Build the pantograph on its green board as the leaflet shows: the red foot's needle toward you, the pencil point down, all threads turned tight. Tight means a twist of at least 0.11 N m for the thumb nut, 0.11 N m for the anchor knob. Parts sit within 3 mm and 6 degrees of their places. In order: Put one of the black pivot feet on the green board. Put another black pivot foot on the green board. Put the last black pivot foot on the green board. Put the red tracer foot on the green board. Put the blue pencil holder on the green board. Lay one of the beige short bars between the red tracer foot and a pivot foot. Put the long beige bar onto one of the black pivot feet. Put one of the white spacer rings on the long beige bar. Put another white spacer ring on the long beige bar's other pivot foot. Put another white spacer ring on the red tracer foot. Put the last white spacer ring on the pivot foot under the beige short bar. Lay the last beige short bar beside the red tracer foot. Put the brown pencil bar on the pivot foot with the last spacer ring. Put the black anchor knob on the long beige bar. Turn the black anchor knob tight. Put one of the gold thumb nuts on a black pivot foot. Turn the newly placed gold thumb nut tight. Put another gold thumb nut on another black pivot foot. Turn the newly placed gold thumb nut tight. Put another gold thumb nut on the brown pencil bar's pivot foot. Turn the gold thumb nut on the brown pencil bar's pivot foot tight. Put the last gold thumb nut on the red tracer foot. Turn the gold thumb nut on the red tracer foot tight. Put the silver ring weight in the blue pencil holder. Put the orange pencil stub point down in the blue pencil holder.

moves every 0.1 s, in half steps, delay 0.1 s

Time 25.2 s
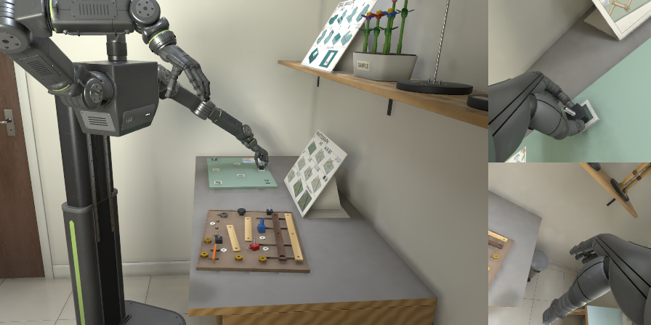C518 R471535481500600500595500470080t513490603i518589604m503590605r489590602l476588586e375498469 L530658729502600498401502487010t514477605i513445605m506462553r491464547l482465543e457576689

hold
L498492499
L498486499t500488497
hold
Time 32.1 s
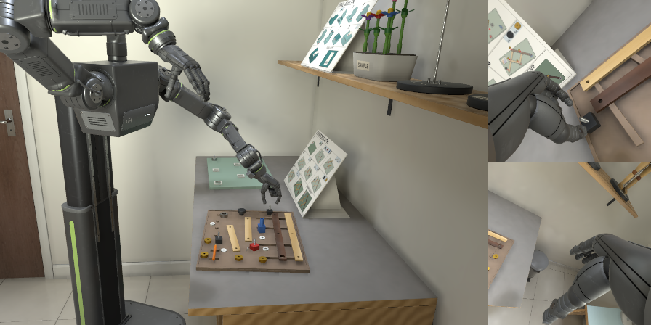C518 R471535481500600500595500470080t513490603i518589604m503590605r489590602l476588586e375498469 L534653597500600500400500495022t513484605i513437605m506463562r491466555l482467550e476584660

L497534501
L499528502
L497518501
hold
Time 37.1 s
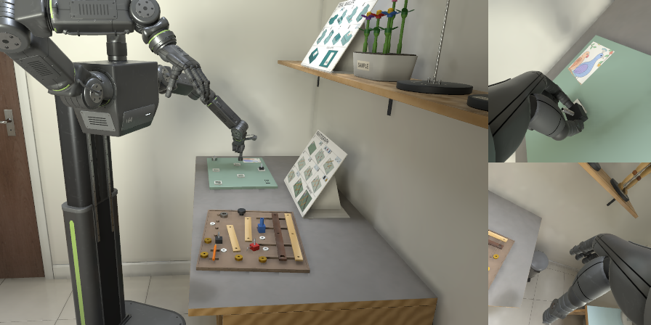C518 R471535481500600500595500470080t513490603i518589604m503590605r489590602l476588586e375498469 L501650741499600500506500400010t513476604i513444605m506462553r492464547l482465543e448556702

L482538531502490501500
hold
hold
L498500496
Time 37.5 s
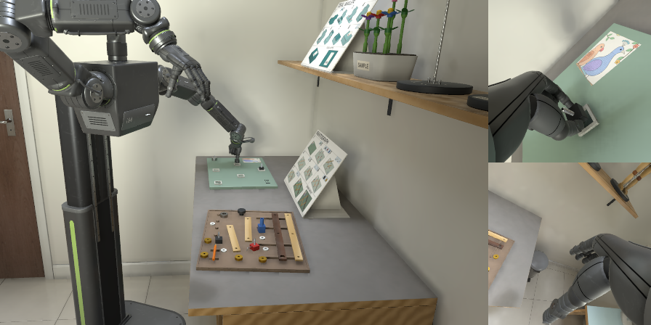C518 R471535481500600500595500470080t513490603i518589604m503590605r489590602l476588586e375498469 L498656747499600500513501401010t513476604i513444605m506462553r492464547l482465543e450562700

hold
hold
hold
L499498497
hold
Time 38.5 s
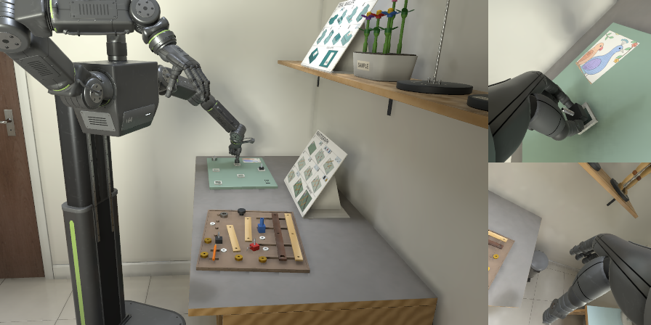C518 R471535481500600500595500470080t513490603i518589604m503590605r489590602l476588586e375498469 L498656746499600501513501401010t513476604i513444605m506462553r492464547l482465543e450562700

L498502499501500498500
L500506500
L498510499
L498510499
L498510499
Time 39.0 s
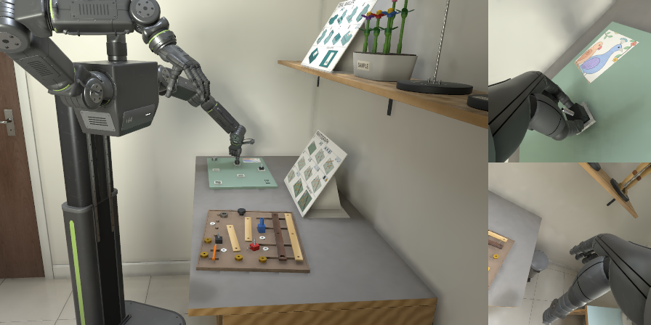C518 R471535481500600500595500470080t513490603i518589604m503590605r489590602l476588586e375498469 L498658746499600501513501401010t513476604i513444605m506462553r492464547l482465543e450563699

L497508501
L498506499
hold
hold
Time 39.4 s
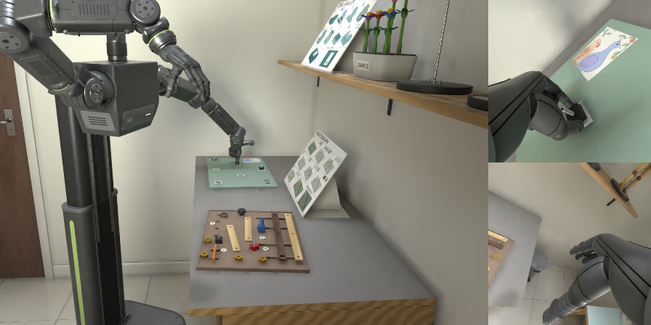C518 R471535481500600500595500470080t513490603i518589604m503590605r489590602l476588586e375498469 L498659746499600501513501401010t513476604i513444605m506462553r492464547l482465543e450565698

hold
Lt501494499i501505499
Lt500501500i500500501
Li500499500
Lt500501500i500498500
Lt500502500i500498500
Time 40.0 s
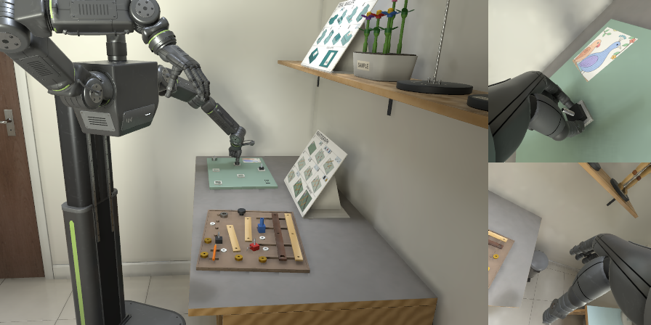C518 R471535481500600500595500470080t513490603i518589604m503590605r489590602l476588586e375498469 L498659746499600501513501401013t513478604i513443606m506462553r492464547l482465543e450565698

Lt500503500i500497500
Lt500504500i500496500
hold
Lt500503500i500499500m500501503r500500502l500501503
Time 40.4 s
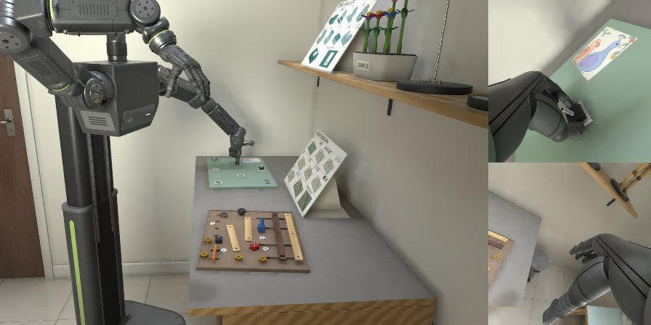C518 R471535481500600500595500470080t513490603i518589604m503590605r489590602l476588586e375498469 L498659746499600501513501401018t513481604i513439605m506462553r492464547l482465543e450565698

Lm500502506r500501503
L497480501m500502506r500501506l501501505
L498450499i500499500m500500505r500501505
L496420479500506500500m500500504r500500503l500500502
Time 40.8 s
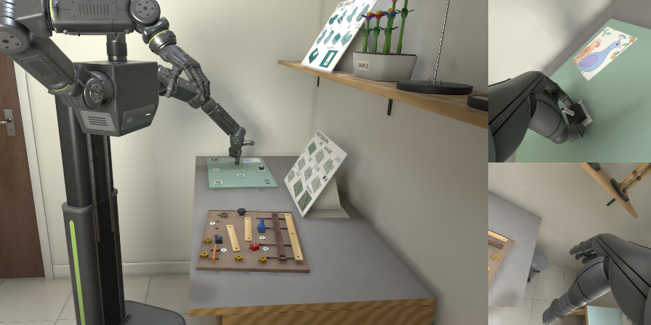C518 R471535481500600500595500470080t513490603i518589604m503590605r489590602l476588586e375498469 L498658747499600501513501401019t513483604i513439605m506464559r492466552l482466547e450562700

L494404443498518499500r500500502l500500501
L490418399498534499500l500500501
L487450362498546499500
L486480340499554502500r500500501l500500501
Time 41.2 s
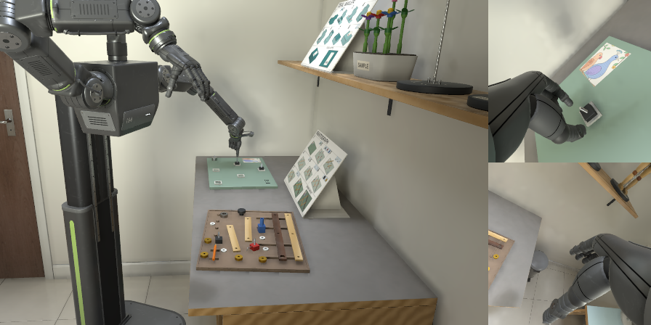C518 R471535481500600500595500470080t513490603i518589604m503590605r489590602l476588586e375498469 L498644738500600501503501400020t513483604i513438605m506464562r492466554l482466549e445548704

L486494331499558502500
L488498328497562501500r500501501
L488500328496564500500
L487500330496568500500
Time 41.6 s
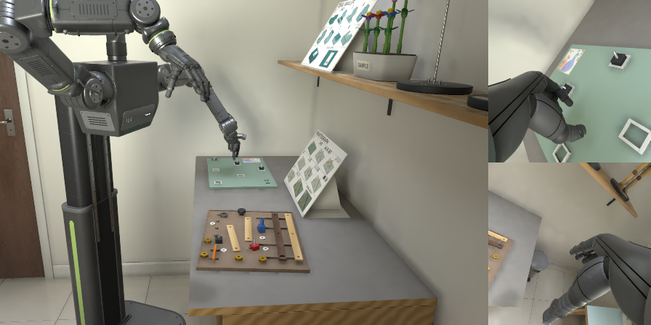C518 R471535481500600500595500470080t513490603i518589604m503590605r489590602l476588586e375498470 L496642710499600502469502405020t513483604i513438605m506464562r492466555l482467549e443541705

L486500329498570499500l501501501
L486500329498574499500
L487500330498578499500
L487500330497582501500
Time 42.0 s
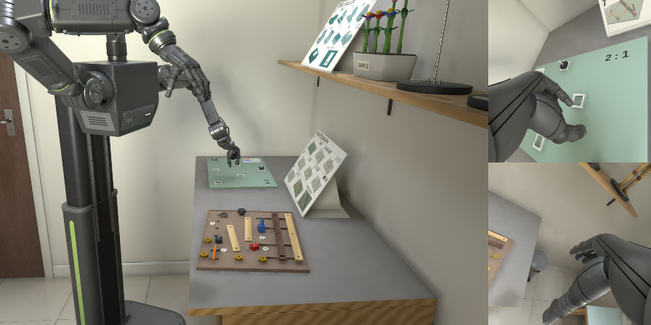C518 R471535481500600500595500470080t513490603i518589604m503590605r489590602l476588586e375498469 L495642680500600502433501426020t513483604i513438605m506464562r492467556l482467550e445546704

L488500328497584501500e523562481
L487498330498586499500
L488498328498586499500
L487498330498588499500
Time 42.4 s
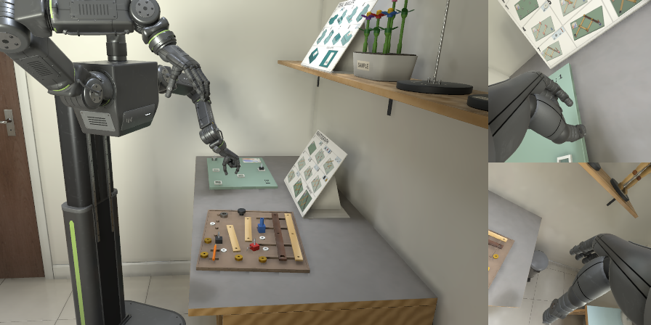C518 R471535481500600500595500470080t513490603i518589604m503590605r489590602l476588586e375498469 L493642650500600501405500468020t513483604i513438605m506464562r492467556l482467550e448557701

L487498330498590499500
L489498331498592499500
L489498331498592499500e553562434
L487498330497590501500e563556421
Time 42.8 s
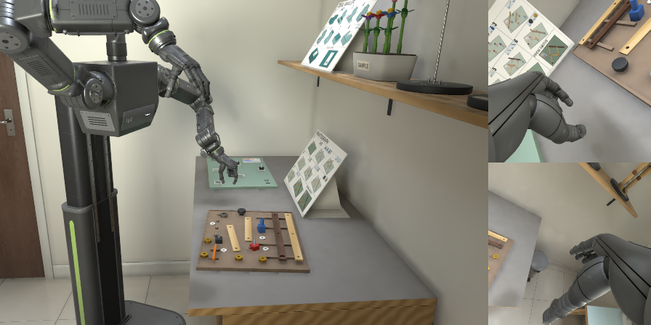C518 R471535481500600500595500470080t513490603i518589604m503590605r489590602l476588586e375498469 L491642620500600501402500521020t513483604i513438605m506464562r492467556l482467550e455570694

L487498330497586501500e569550408
L488498328497582501500e571544396
L488498328498580499500e575532382
L487496330498578499500e575520370
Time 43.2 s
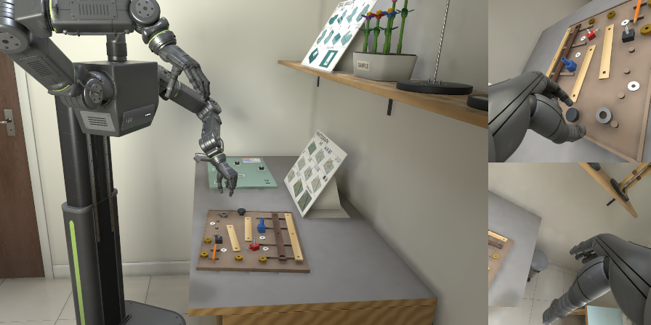C518 R471535481500600500595500470080t513490603i518589604m503590605r489590602l476588586e375498470 L490642590500600501426499567020t513483604i513438605m506464562r492467556l482467550e466580679

L487496330498574499500e572508359
L487498330497572501500e567496349
L488504332497570501500e557486338
L489522358498558499500e536486354
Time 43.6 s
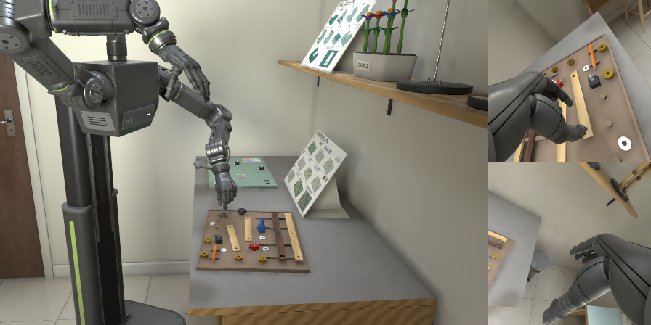C518 R471535480500600500595500470080t513490603i518589604m503590605r489590602l476588586e375498469 L488643556500600501469499595020t513483604i513438605m506464562r492467556l482467550e482582648

L493544403498540499500
L496550449497522498500
L498534480
hold
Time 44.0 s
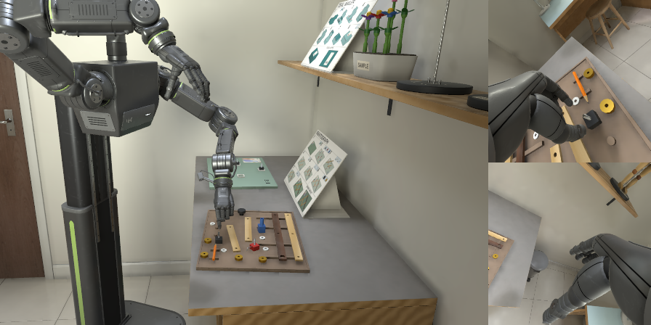C518 R471535480500600500595500470080t513490603i518589604m503590605r489590602l476588586e375498469 L487650539500600501492499600020t513483604i513438605m506464562r492467556l482467550e483582633

hold
hold
hold
L497524501t500502500i500499500
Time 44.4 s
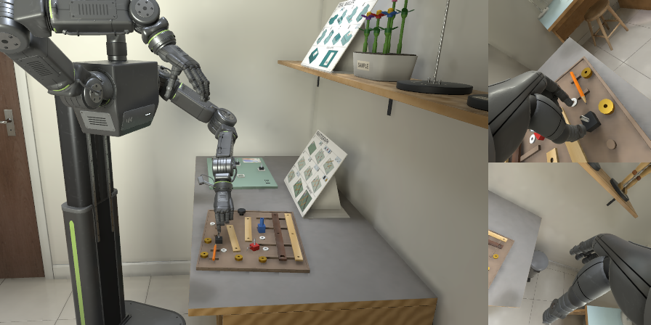C518 R471535481500600500595500470080t513490603i518589604m503590605r489590602l476588586e375498469 L487651539500600500493500600020t513483604i513438605m506464562r492467556l482467550e483582633

L496548502
L498556503
L498546503500498500500
L498526503
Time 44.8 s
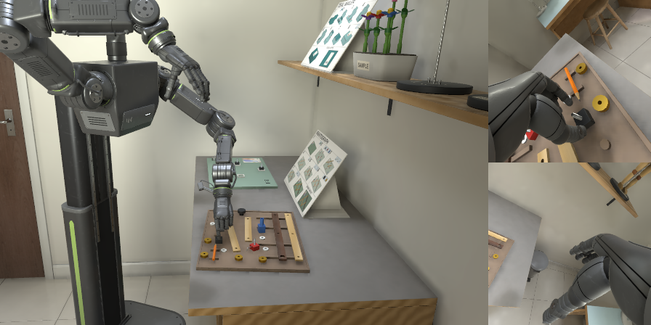C518 R471535480500600500595500470080t513490603i518589604m503590605r489590602l476588586e375498469 L487657539500600500493500600022t512485604i513437605m506464562r492467556l482467550e481585631

hold
hold
hold
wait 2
L500498504
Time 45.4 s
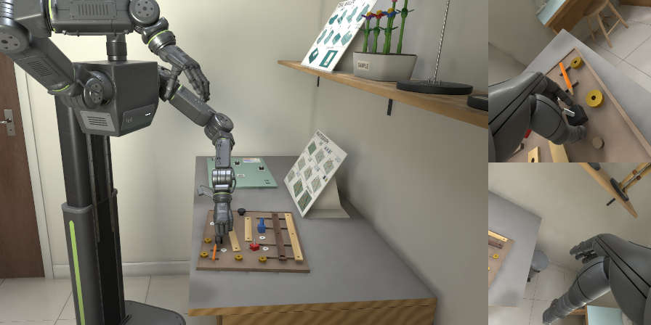C518 R471535480500600500595500470080t513490603i518589604m503590605r489590602l476588586e375498469 L487661539500600500492500600022t512485604i513437605m506464562r492467556l482467550e480587630

hold
hold
L498498503
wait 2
Lt500495500i500505500
hold
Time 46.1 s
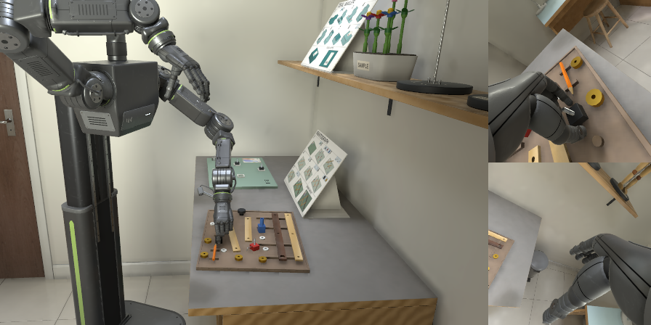C518 R471535480500600500595500470080t513490603i518589604m503590605r489590602l476588586e375498469 L487661539500600500492500600022t512485604i513437605m506464562r492467556l482467550e480587631

Lt500495500i500505500
Lt500496500i500505500
Lt500496500i500505500
Lt500496500i500505500
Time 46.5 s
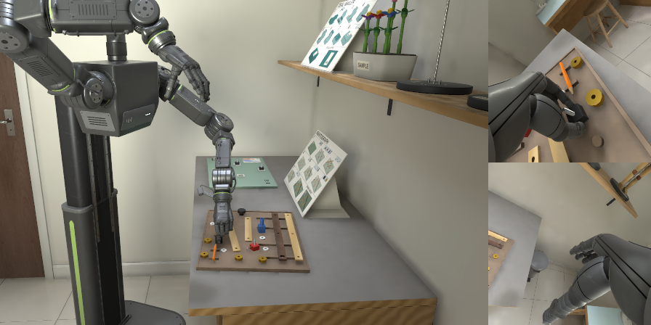C518 R471535480500600500595500470080t513490603i518589604m503590605r489590602l476588586e375498469 L487661539500600500492500600012t513479605i513444606m506464562r492467556l482467550e480587631

Lt500499500i500502500
Lt500495498i501506498r500499499l500500499
Lt501490497i502510497m500500498r500500498l500500498
Lt501488497i502512496m500500497r500500497
L499490502l501500498
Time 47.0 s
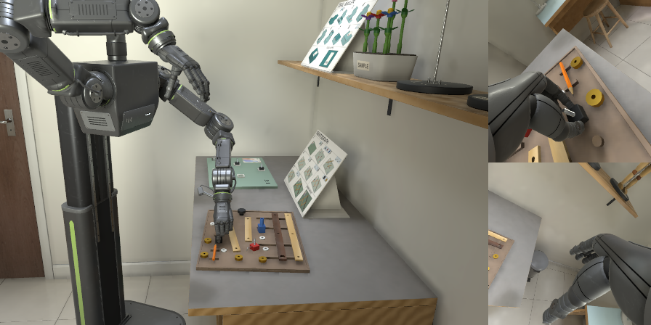C518 R471535480500600500595500470080t513490603i518589604m503590605r489590602l476588586e375498469 L487661539500600500492500600010t513478604i513445605m506464561r492466554l482467549e480587631

L499474502t501488497m500500497r500500498l501500498
L499456502r500500498
L498444503m500500497r500500498l500500498
L498450503
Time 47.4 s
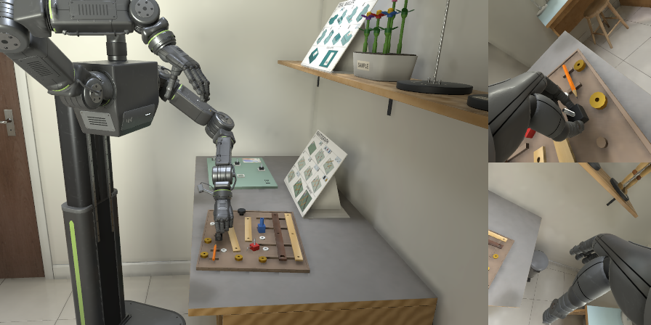C518 R471535480500600500595500470080t513490603i518589604m503590605r489590602l476588586e375498469 L487656539500600500492500600010t513478604i513446605m506464558r492467552l483467547e482585633

L498468503m500500497r500500498l500500498
hold
Lm500500498r500500498l500499498
hold
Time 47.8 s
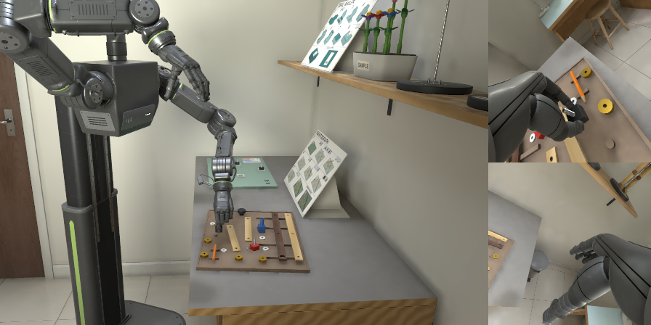C518 R471535480500600500595500470080t513490603i518589604m503590605r489590602l476588586e375498469 L487651539500600500492500600010t513478604i513446605m506464554r492467549l482467544e483583634

hold
L505494535500494500500m500499499r500499499l500499499
L513490573500484500500
L524490617500474500500e492492612
L528494645500466500500e480488632
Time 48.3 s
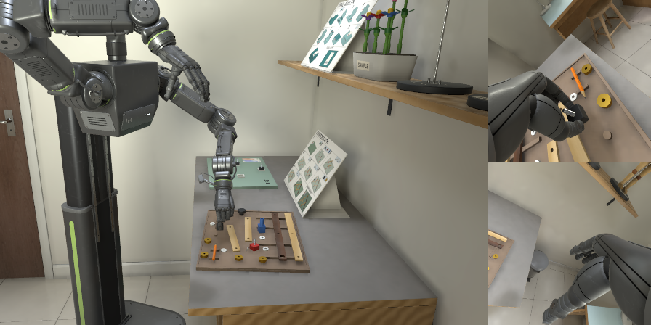C518 R471535480500600500595500470080t513490603i518589604m503590605r489590602l476588586e375498469 L489650547500600500486500599011t513478604i513446605m506463553r492466548l482466543e482583644

L529498662500460500500r499499499l500499499e464484642
L529500666500458500500
L526500667500454500500
L524502668500452500500
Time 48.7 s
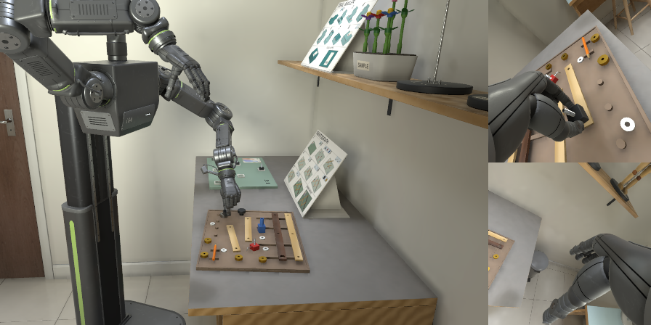C518 R471535481500600500595500470080t513490603i518589604m503590605r489590602l476588586e375498469 L494649575500600499463501593011t513478604i513446605m506463553r491465547l482465542e473579670

L520500666500450500500
L519500667502448501500
L519500667502448501500
L517500666501446498500
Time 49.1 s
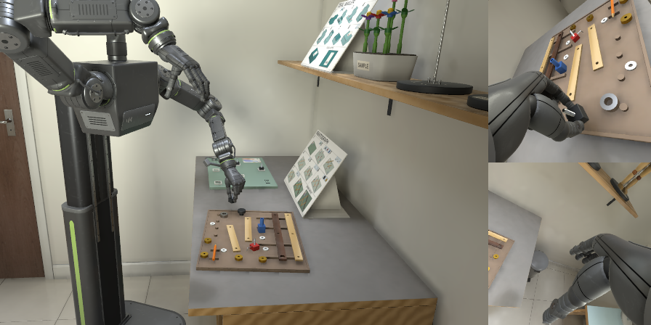C518 R471535481500600500595500470080t513490603i518589604m503590605r489590602l476588586e375498469 L497649601500600499439501579011t513478604i513446605m506463553r491465547l482465542e463574685

L516500665501446498500
L516500665501444498500
L516500665502446501500
L516500665502446501500
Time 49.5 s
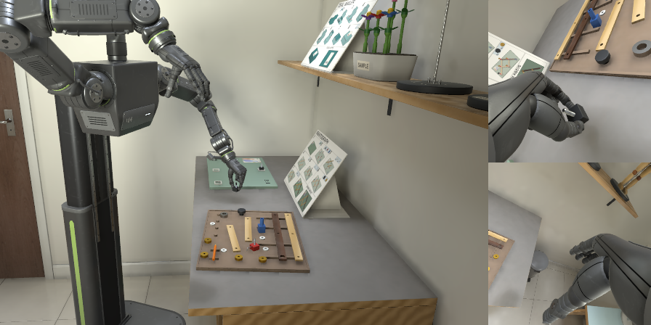C518 R471535481500600500595500470080t513490603i518589604m503590605r489590602l476588586e375498469 L500649631501600500416501554011t513478604i513446605m506463553r491465547l482465542e451563699

L513500666503446499500
L512500668501448498500
L508500666501450498500
L508498666500454500500
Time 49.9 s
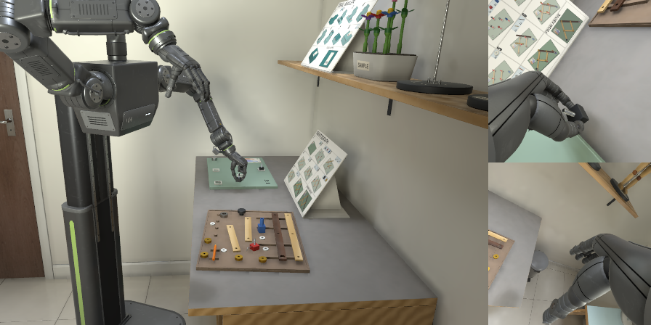C518 R471535481500600500595500470080t513490603i518589604m503590605r489590602l476588586e375498469 L503650665501600500402501520011t513478604i513446605m506463553r491465547l482465542e445548704

L506498666500456500500
L505502659500458500500
L501524624503466499500
L500544582503478499500
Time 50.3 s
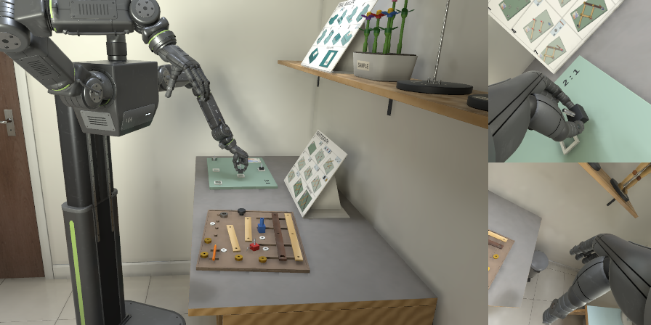C518 R471535481500600500595500470080t513490603i518589604m503590605r489590602l476588586e375498469 L504650691500600500400500497011t513478604i513446605m506463553r491465547l482465542e443543705

L498540538
L496522514500494500500
hold
hold
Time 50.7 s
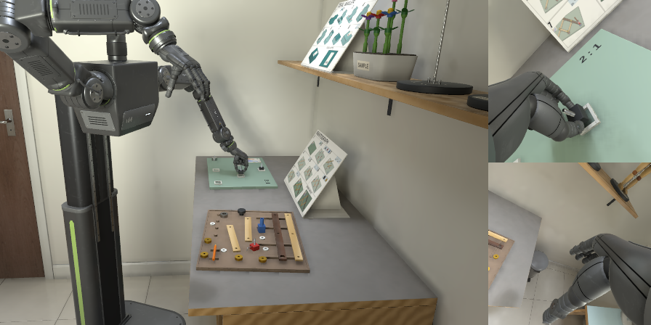C518 R471535481500600500595500470080t513490603i518589604m503590605r489590602l476588586e375498469 L504656702500600501401500487011t513478604i513446605m506463553r491465547l482465542e444548705

hold
hold
hold
L499500497
hold
